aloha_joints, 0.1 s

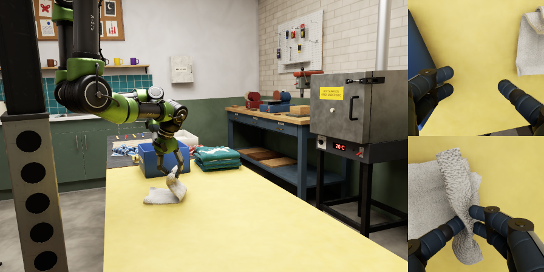R joints -22 -14 98 22 -94 55, 341 -96 899, 26 -10 -96, 79 -56 27, 4, tips 0 -21 143, 12 0 145, -12 1 147. L joints -12 -12 103 37 -101 69, 357 95 952, 10 -2 -99, -57 -82 -4, 53, tips 0 35 145, 12 -34 147, -12 -35 147. Torso joints 840. Base. Camera -110 -1109 1227, 49 86 -17, 86 -50 -4
[-0.214, -0.212, 1.803, 0.643, -1.760, 1.206, 0.42, 0.000, 0.035, 0.145, 0.012, -0.034, 0.147, -0.012, -0.035, 0.147, -0.391, -0.250, 1.705, 0.391, -1.641, 0.962, 0.03, 0.000, -0.021, 0.143, 0.012, 0.000, 0.145, -0.012, 0.001, 0.147, 0.840, 0.000, 0.000, 0.000]

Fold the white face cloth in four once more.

[-0.214, -0.212, 1.803, 0.643, -1.759, 1.206, 0.41, 0.000, 0.035, 0.145, 0.012, -0.034, 0.147, -0.012, -0.035, 0.146, -0.472, -0.271, 1.685, 0.387, -1.564, 1.035, 0.00, 0.000, 0.001, 0.135, 0.012, -0.017, 0.136, -0.012, -0.018, 0.135, 0.840, 0.000, 0.000, 0.000]
